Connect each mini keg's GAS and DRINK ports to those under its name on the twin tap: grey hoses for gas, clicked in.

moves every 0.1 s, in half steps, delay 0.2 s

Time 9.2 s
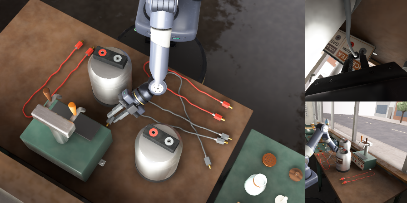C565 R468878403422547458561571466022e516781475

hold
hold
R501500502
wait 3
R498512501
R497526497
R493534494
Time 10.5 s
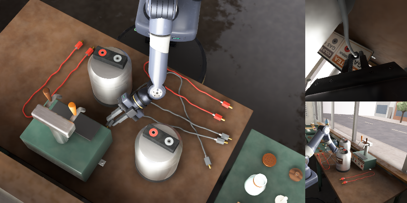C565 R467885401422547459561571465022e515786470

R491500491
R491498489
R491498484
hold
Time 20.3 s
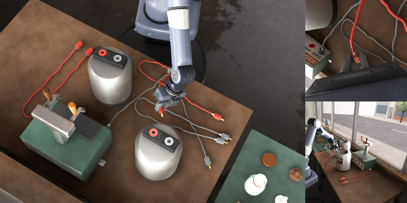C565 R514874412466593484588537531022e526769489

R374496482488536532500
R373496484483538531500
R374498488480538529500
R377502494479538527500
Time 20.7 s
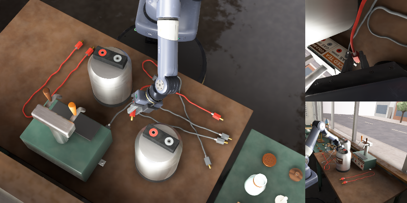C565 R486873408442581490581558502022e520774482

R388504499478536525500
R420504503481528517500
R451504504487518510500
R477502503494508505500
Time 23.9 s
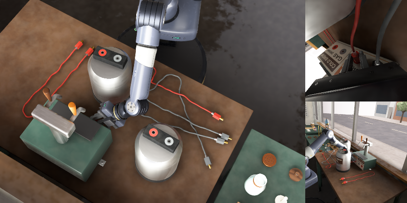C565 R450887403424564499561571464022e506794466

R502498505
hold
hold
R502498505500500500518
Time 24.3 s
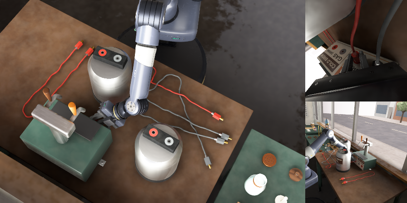C565 R450887403424565498561571464022e506793466

hold
R502498505
hold
hold
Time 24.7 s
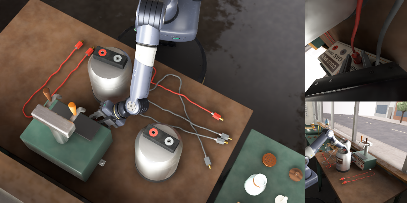C565 R450887404424565498561571464036e506793466

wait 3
R513490501500500500506
R526478499
R542466497
R551456497
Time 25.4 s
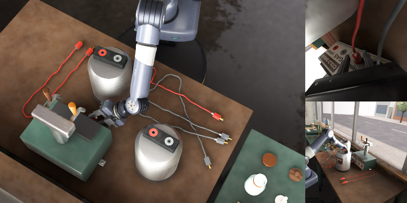C565 R450887405424565498561571464045e506792467

R559450500
R564450506501498497500
R587452509509488491500
R609458515517478484500
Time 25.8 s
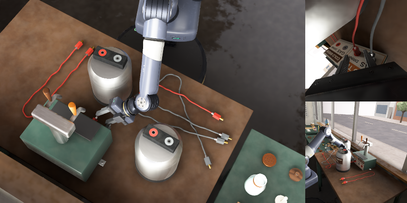C565 R461878404424565497561571464046e512787470

R618476515523470477500
R620492514526464471500
R619504511527462466500
R619510506524462465500
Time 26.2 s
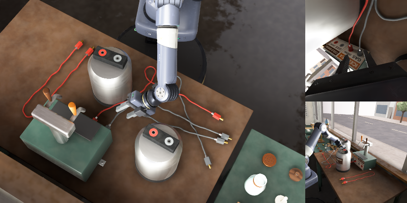C565 R483870406432573494573566482046e521778478

R616514501521460464500
R614516495519458465500
R610516491517458464500
R606516488515456465500
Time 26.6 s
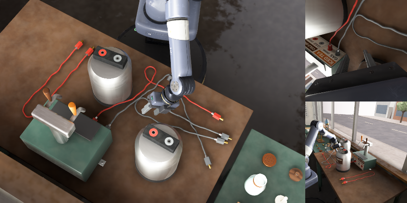C565 R509872407455589492587546516046e527774482

R600514484511454466500
R598514478509454465500
R592512475505454467500
R586510473503452468500
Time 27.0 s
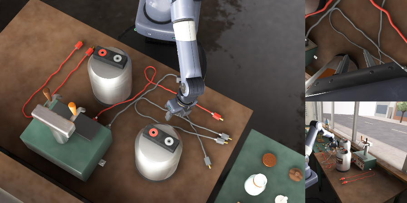C565 R533875405481598492585520549046e531776481

R585508471499452468500
R584508472496452467500
R581506471492452468500
R580506469488452468500
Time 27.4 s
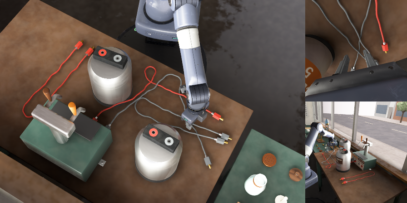C565 R553878398508599493564500577046e533781476

R578504470486454469500
R577502470484458470500
R558502478487468475500
R536500486490478483500
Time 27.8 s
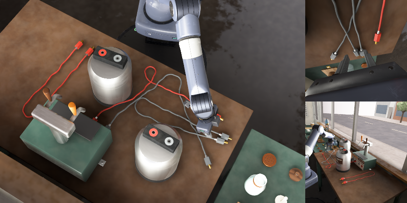C565 R571879392533594493532495595046e535788470

R515498493494490492500
R504498498497498497500
hold
hold
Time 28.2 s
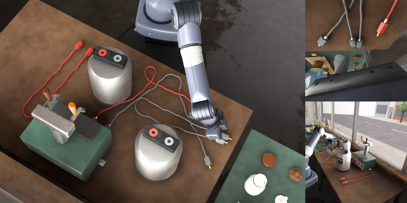C565 R580879388546588494514500599046e536793467

hold
hold
R496498502
hold
R497496503
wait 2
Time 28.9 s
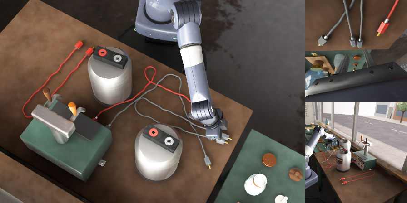C565 R580879388546588493515500599046e536793467

hold
R498520495500508500485
R498540490500514500500
R498550490500518500500
R499544492499518498500
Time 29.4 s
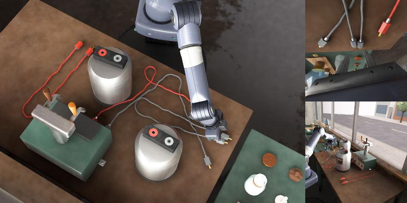C565 R580882387546588491518500598041e536794466

R498528496
R498510501
R499506503
R498510501
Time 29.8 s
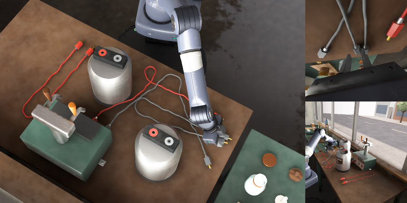C565 R580891385546588487528500596031e537798464

R496510491
R492506482
R494508487
R497512497
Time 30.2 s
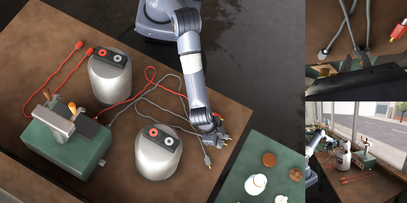C565 R579893384546588487527500596031e537799463

R499516503
R499514503
R498506501
R498502501498502501469
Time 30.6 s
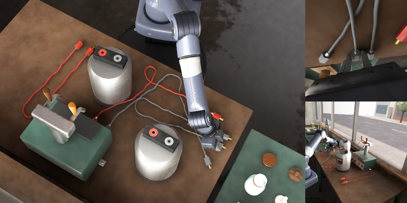C565 R579896382546588487527500596031e537803462

hold
R498502501500500500500
hold
hold
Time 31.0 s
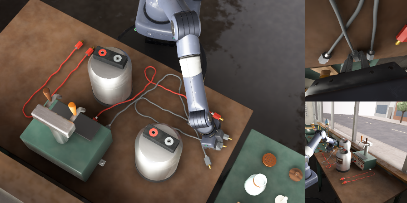C565 R579896383545588487528500596023e537803462

hold
R501474502
R499444503
R483412510499502503500
R461398522502502505500
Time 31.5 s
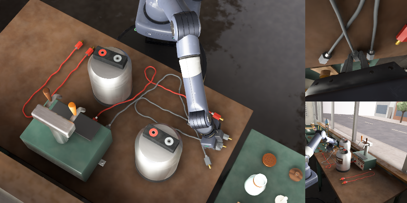C565 R579895382546588487528500596022e537802462

R439400536503504507500
R423416543503506507500
R411424546501508506500
R404434545501508506500
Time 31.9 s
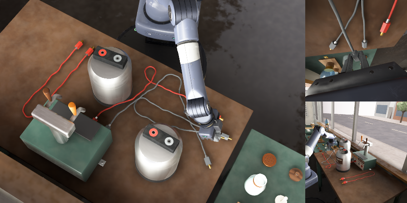C565 R572875387542590487530500595022e533788470

R398442541502510505500
R394448536502512504500
R387454531501512502500
R384462525501512497500
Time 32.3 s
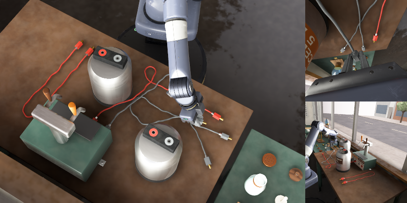C565 R551861396538591485536501593022e524774482

R384468519500514496500
R382470515500514496500
R379474514498514495500
R379478512497514493500
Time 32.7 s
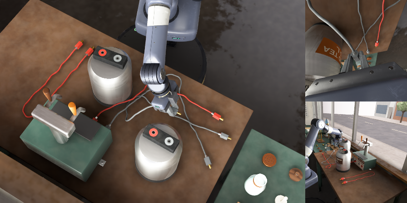C565 R527852401537591481545500589022e514768490

R380480512496516491500
R380482512495518489500
R380486512496522486500
R381488513497526484500
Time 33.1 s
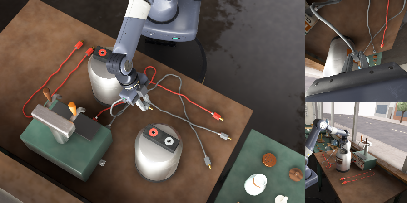C565 R500847404540588475555499584022e503767493

R382492515497532479500
R388498519498536477500
R402504520502540471500
R418508521507542466500
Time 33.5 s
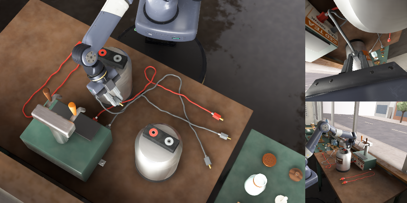C565 R475845407545582464570493571022e490770495

R433512521509540465500
R445518520511538465500
R450524520512538464500
R455528522512538462500
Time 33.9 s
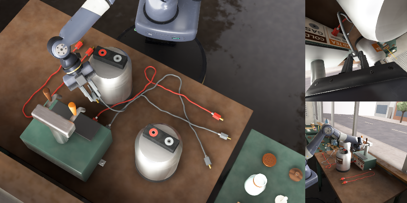C565 R456846411551572453584472547022e479775497

R459534525513536459500
R462544528513534459500
R464554527510532458500
R468562527508534459500
